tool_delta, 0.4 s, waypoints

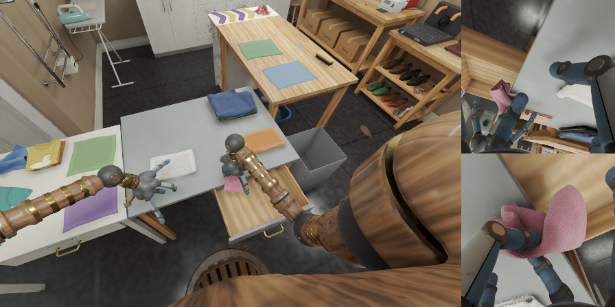R 19 905 468, 0 100 0, -82 0 -57, 0, tips 0 -9 173, 116 0 177, -20 5 171, -116 0 177. L -304 866 365, 47 87 17, -88 47 4, 50, tips 0 35 179, 143 0 160, 0 -35 179, -146 0 157. Base. Head -20 56. Camera 1765, 0 83 56, 100 0 0

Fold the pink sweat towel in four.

R499499501489499503500t500519485i500500500m520469473r500500500 L488480518502500495474t500484496i502500498m500519494r502500502 B500500500 E501500
